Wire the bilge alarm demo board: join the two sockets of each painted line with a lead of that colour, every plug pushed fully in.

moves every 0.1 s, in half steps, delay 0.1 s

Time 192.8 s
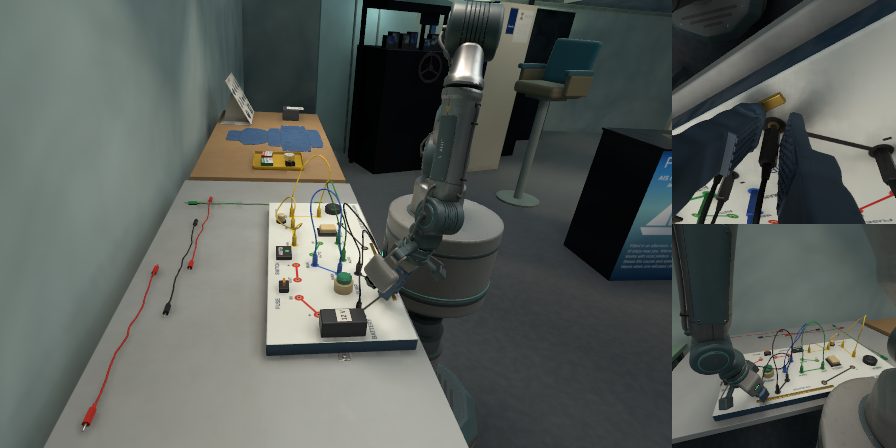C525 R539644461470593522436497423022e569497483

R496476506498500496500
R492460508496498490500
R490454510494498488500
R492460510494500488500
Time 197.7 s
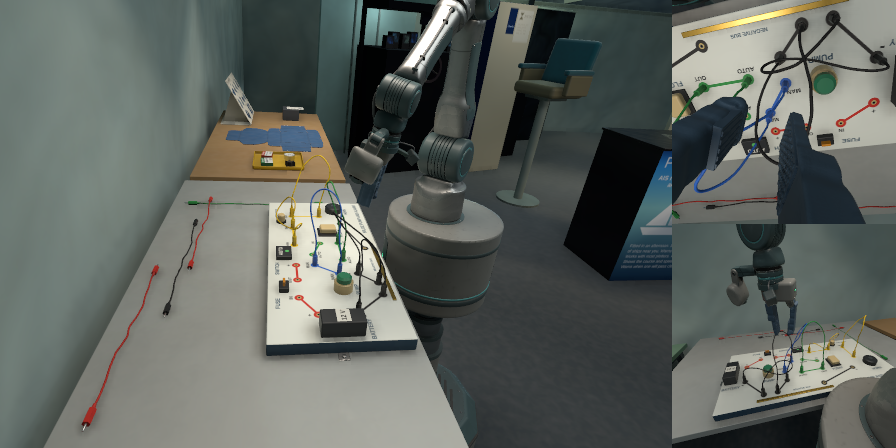C525 R521594483482598509469503405030e581477539

R411500593532472504500
R411504591534470500500
R413506591534468496500
R413512591536466492500
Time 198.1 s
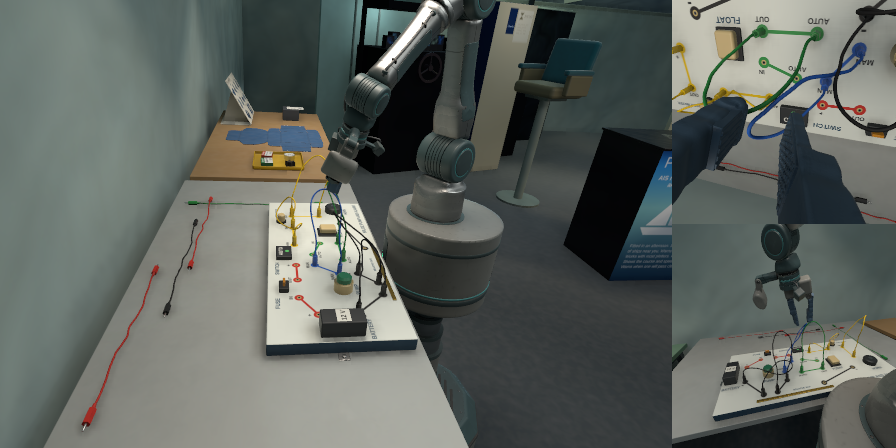C525 R502595502477594525489523403030e576477535

R415514591536466488500
R415520589536466486500
R415522589536464482500
R417524589536464480500
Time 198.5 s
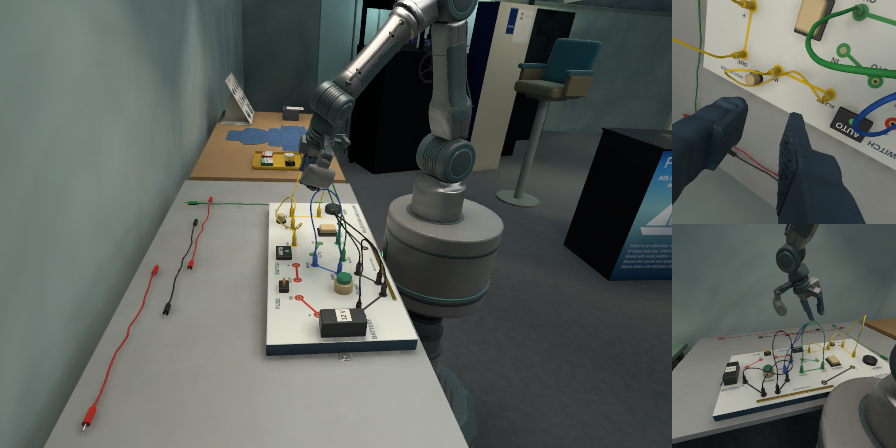C525 R484598521478588542516545412030e562480530

R417524589536464478500
R417522589534464476500
R415520587532464474500
R415516587532464474500
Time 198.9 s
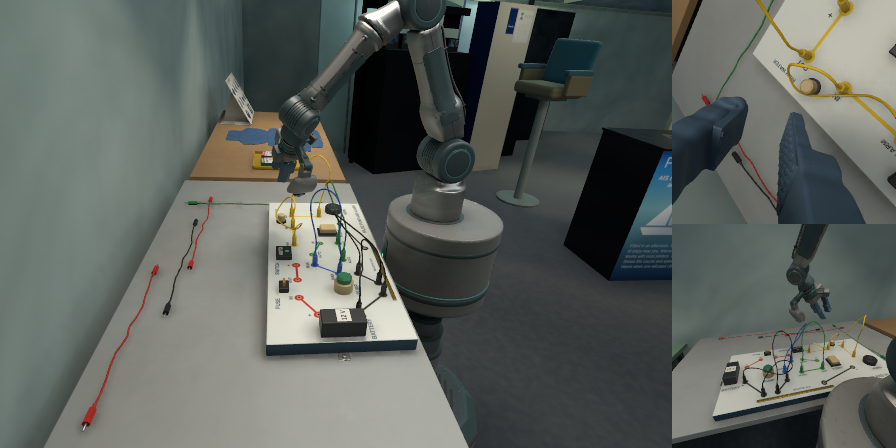C525 R466604540480580557547559434030e544486527

R415514589532462476500
R413512589532464476500
R413510589530466474500
R413510587530468474500
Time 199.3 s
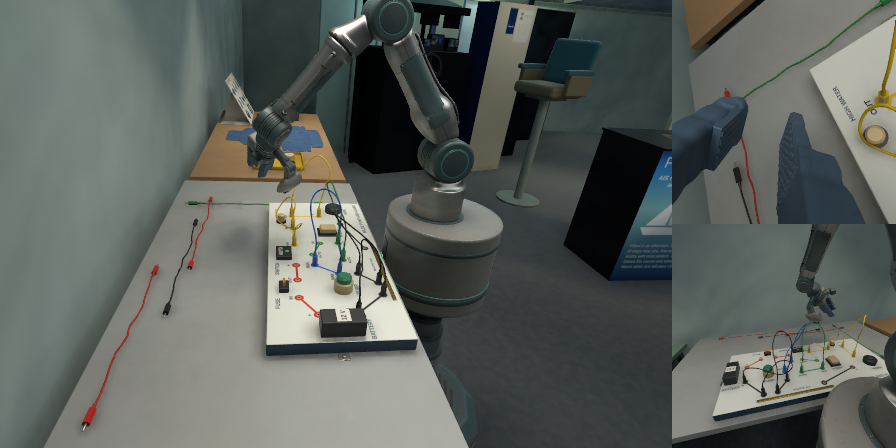C525 R448607559478570568572558463030e528494529

R413510587530468474500
R413510587532470474500
R413510589530472474500
R413512587530474476500
